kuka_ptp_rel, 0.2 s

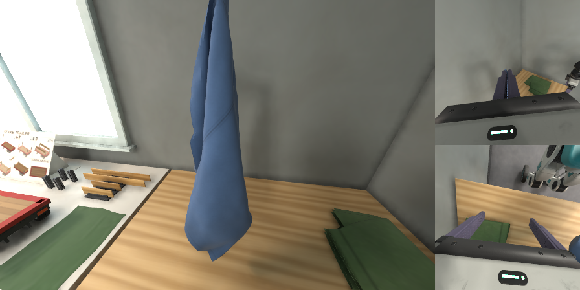R joints 25 106 -4 127 -66 98 -146, 288 -388 1063, 0 0 -100, 0 100 0, 128. L joints 135 31 -69 66 -69 75 6, 506 64 1531, 61 -70 -38, -75 -66 0, 4. Torso joints 364. Base. Head 8 25. Camera 161 13 1366, 90 13 -42, 14 -99 0

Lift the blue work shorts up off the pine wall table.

L: GRIP(6.3)
